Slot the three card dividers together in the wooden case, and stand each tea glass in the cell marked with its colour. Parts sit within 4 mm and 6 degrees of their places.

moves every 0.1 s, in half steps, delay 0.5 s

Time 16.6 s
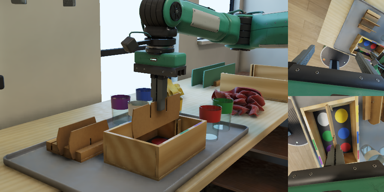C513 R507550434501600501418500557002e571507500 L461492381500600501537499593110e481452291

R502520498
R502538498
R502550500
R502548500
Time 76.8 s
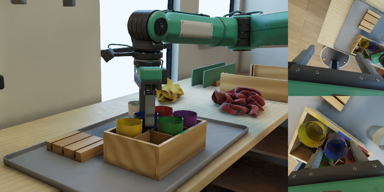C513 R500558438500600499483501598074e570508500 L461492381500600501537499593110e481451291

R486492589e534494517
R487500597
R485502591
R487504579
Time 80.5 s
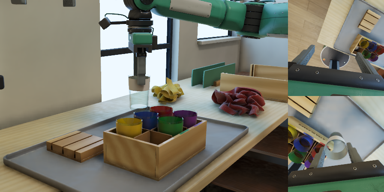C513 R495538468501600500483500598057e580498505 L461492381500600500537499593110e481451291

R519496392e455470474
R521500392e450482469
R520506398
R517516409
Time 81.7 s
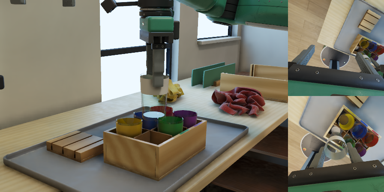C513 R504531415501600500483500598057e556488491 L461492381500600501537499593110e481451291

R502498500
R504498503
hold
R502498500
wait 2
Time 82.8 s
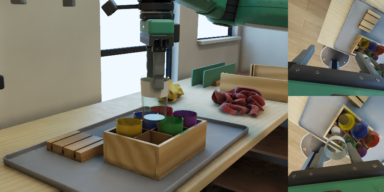C513 R504532415501600500483500598057e556489491 L461492381500600501537499593110e481451291

R502578498
R502570498e502536500
R502552498e502524500
R502532498e500512500
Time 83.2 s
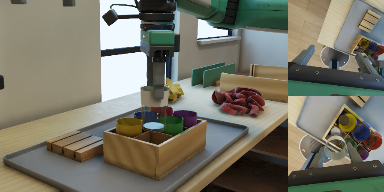C513 R505538415500600501483499598057e556492491 L461492381500600501537499593110e481451291

R502520498e500510500
hold
hold
hold
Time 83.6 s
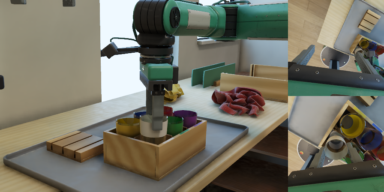C513 R504554415500600501483499598057e556500492 L461492381500600501537499593110e481451291

hold
R502500498500500500518
hold
hold
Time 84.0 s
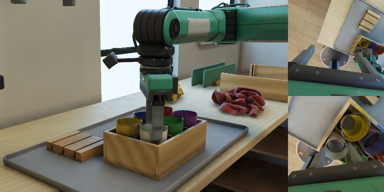C513 R504558415500600501483499598057e557502492 L461492381500600501537499593110e481451291

hold
R502496500
R502486500500500498500
R502470500
R502446500
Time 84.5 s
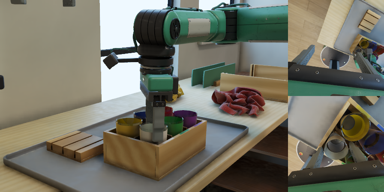C513 R505558415500600501483499598069e557502492 L461492381500600501537499593110e481451291

R505426509
R516420530
R527428556
R533454579
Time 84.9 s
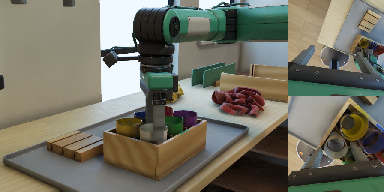C513 R505556415501600501483499598075e557502492 L461492381500600501537499593110e481451291

R537476594e586490548
R541490599
R541492597
R541492597
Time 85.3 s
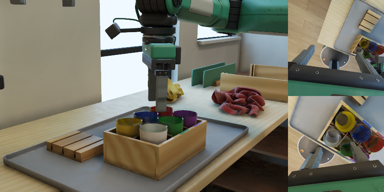C513 R507541420501600501482499598075e559495493 L461492381500600501537499593110e481451291

R541492597
R541494597
R539494596e587498516
R536492590
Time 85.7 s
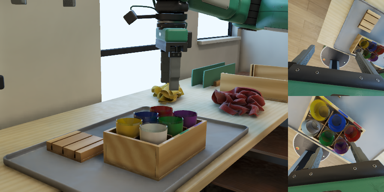C513 R514536440501600500483500598075e577492503 L461492381500600501537499593110e481451291

R532492577
R523496554
R514496532
R506496513
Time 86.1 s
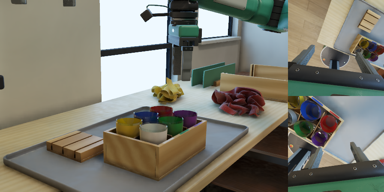C513 R523535461501600500482500598075e598494510 L461492381500600501537499593110e481451291

hold
hold
hold
hold
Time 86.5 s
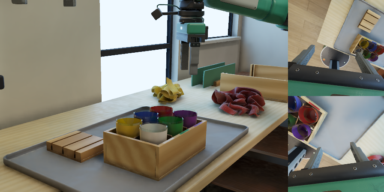C513 R529534476501600500483500598075e613494512 L461492381500600501537499593110e481451291

hold
R501498494
hold
hold
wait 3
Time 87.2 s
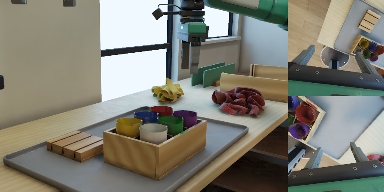C513 R529534477501600500483500598075e614494512 L461492381500600501537499593110e481451291

hold
hold
hold
hold
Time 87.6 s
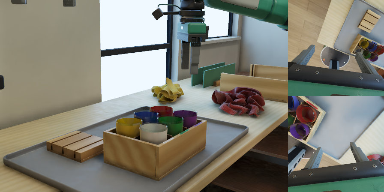C513 R529534477501600500483500598075e614494512 L461492381500600501537499593110e481451291

hold
hold
hold
hold
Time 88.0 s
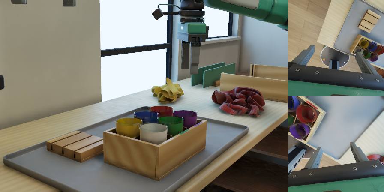C513 R529534477501600500483500598075e614494512 L461492381500600501537499593110e481451291

done
